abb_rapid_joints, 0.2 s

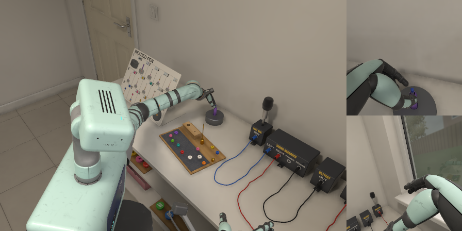R joints 0 130 36 137 -144 32 -29, 434 -111 438, 36 82 -44, 93 -30 21, 81, tips 13 -10 103, 18 89 104, 3 90 105. L joints -1 65 31 70 61 -63 92, 405 778 104, 59 -6 -81, -2 -100 6, 13, tips 12 -21 105, 13 -57 105, 6 -37 62. Torso joints 223. Base. Camera 318 -456 981, -8 78 -62, 99 10 0
T_ROB_R: MoveAbsJ [-0.4,129.9,36.1,137.0,-143.6,31.8,-29.0], vmax, fine, tool0;
T_ROB_R: g_MoveTo 80.6;
T_ROB_R: Set_thumb [12.6,-10.3,103.3];
T_ROB_R: Set_index [17.8,89.0,104.3];
T_ROB_R: Set_middle [3.4,89.6,105.3];
T_ROB_L: MoveAbsJ [-1.0,64.8,30.5,69.8,60.6,-62.6,91.9], vmax, fine, tool0;
T_ROB_L: g_MoveTo 12.8;
T_ROB_L: Set_thumb [12.5,-21.4,104.7];
T_ROB_L: Set_index [12.5,-56.8,105.3];
T_ROB_L: Set_middle [5.5,-36.8,62.0];
Set_torso [222.9];
Set_base [0.0,0.0,0.0];

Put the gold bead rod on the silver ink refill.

T_ROB_L: MoveAbsJ [-4.0,65.7,33.3,72.1,62.8,-64.6,92.5], vmax, fine, tool0;
T_ROB_L: g_MoveTo 13.0;
T_ROB_L: Set_thumb [12.6,-21.3,104.7];
T_ROB_L: Set_index [12.4,-56.9,105.3];
Set_base [0.1,-0.1,0.0];
